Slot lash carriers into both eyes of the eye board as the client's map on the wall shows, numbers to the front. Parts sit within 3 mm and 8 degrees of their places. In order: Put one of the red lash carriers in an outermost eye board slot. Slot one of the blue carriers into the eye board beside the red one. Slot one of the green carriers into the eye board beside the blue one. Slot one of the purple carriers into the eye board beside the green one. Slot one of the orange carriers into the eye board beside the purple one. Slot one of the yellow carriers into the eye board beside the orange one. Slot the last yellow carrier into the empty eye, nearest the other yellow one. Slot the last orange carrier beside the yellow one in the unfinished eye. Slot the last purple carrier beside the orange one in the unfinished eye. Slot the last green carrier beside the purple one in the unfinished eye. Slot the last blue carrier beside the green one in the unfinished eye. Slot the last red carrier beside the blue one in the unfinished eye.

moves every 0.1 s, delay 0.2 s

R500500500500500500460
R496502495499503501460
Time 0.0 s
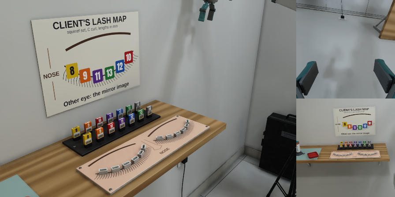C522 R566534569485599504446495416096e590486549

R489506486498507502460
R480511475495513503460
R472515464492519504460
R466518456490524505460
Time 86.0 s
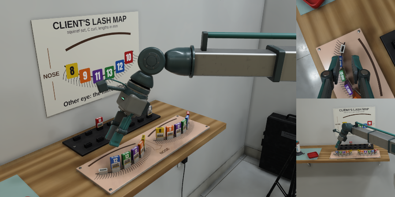C522 R475589409455587479459500591022e525539421

R477487568500486500500
R476497570500484501500
R476505570499484501500
R477514569499484501500
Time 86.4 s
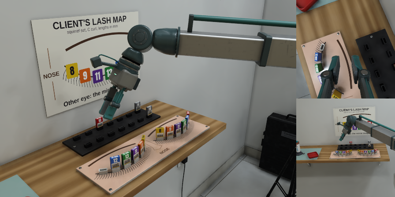C522 R468581428457586474448500585022e516534443

R478522567499485501500
R480529560500486500500
R484534550500488500500
R488534535500492500500
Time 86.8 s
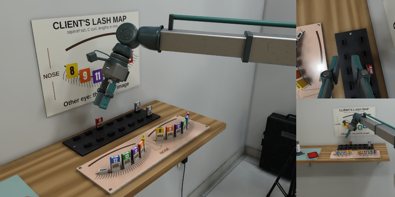C522 R460586450461586466434500575022e505539466

R493532522500495500500
R496523511
R499514505
hold
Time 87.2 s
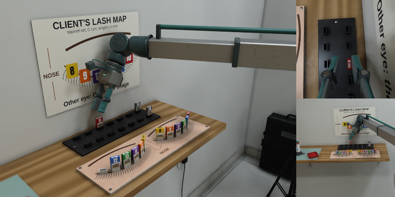C522 R457596461465586462427500568022e500548476

hold
hold
hold
R500509500
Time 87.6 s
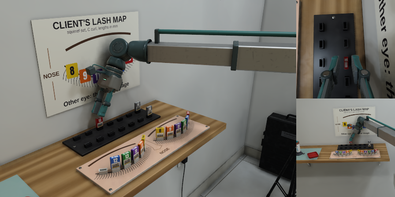C522 R457599462465586462427500568022e500550476

R500518500
R500522500
R499518500
R500511500
hold
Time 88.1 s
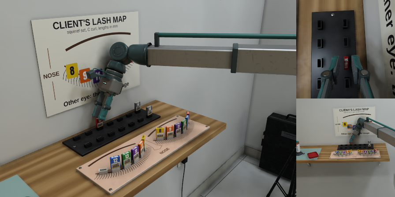C522 R456603462465586462427500568022e500554476

hold
R500501500500500500478
hold
hold
